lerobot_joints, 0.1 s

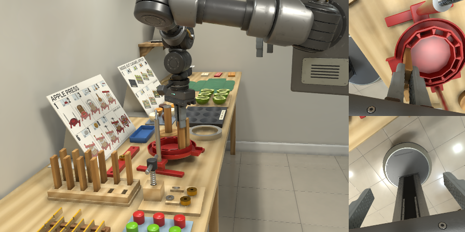R joints 129 9 -85 139 -64 33 -131, 281 -60 365, 0 0 -100, 0 -100 0, 110. L joints 105 30 -120 115 -64 3 60, 472 227 156, 0 0 -100, 93 -37 0, 9. Torso joints 739. Base. Camera -88 1142 511, 51 -81 -29, -85 -53 -5
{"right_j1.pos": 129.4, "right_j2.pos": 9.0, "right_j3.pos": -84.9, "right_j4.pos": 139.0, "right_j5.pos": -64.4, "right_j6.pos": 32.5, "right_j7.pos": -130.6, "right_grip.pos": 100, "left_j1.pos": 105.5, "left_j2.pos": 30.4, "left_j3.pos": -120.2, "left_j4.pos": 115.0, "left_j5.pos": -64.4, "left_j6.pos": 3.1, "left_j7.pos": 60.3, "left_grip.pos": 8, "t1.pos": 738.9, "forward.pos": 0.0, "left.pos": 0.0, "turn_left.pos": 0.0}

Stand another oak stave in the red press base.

{"right_j1.pos": 129.4, "right_j2.pos": 9.0, "right_j3.pos": -85.0, "right_j4.pos": 139.0, "right_j5.pos": -64.5, "right_j6.pos": 32.5, "right_j7.pos": -130.6, "right_grip.pos": 100, "left_j1.pos": 105.3, "left_j2.pos": 30.3, "left_j3.pos": -120.2, "left_j4.pos": 115.0, "left_j5.pos": -64.4, "left_j6.pos": 3.0, "left_j7.pos": 60.4, "left_grip.pos": 22, "t1.pos": 738.8, "forward.pos": 0.0, "left.pos": 0.0, "turn_left.pos": 0.0}
